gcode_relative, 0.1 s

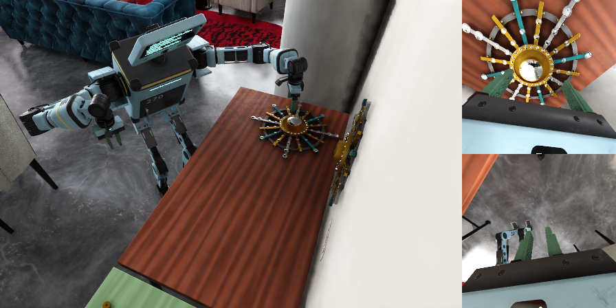R 356 -344 198, 1 0 -100, 0 -100 0, 26. L 555 499 168, 1 1 -100, -82 57 0, 100. Base. Camera 1370 -453 1120, -55 39 -74, 58 82 0

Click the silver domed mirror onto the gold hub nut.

T2 G91 G1 X-1.2 Y0.4 Z1.2
